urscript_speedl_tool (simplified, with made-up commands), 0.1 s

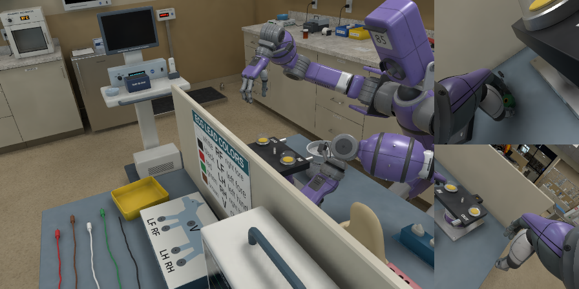R 98 441 1177, 0 100 0, -79 0 -62, 57, tips 16 11 125, 24 83 126, 7 83 125, -10 40 66. L 192 656 755, 1 100 -1, 88 0 47, 27, tips 15 -26 124, 23 -68 125, 5 -67 125, -10 -43 56. Base. Camera 679, -5 47 88, 100 10 0

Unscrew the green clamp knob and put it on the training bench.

right: speedl(in_tool([0.013, 0.006, -0.001, 0.00, 0.00, 0.00]), a=5)
right: rq_move(103)
right: set_thumb([0.000, 0.000, 0.000])
right: set_index([0.000, 0.000, 0.000])
right: set_middle([0.000, 0.000, 0.000])
right: set_ring([0.000, 0.000, 0.000])
left: speedl(in_tool([0.000, 0.000, 0.000, 0.00, 0.00, 0.00]), a=5)
left: rq_move(224)
left: set_thumb([-0.015, 0.074, 0.052])
left: set_index([0.005, -0.047, 0.028])
left: set_middle([-0.001, -0.045, 0.029])
left: set_ring([0.000, 0.000, 0.000])
set_base([0.000, 0.000, 0.00])
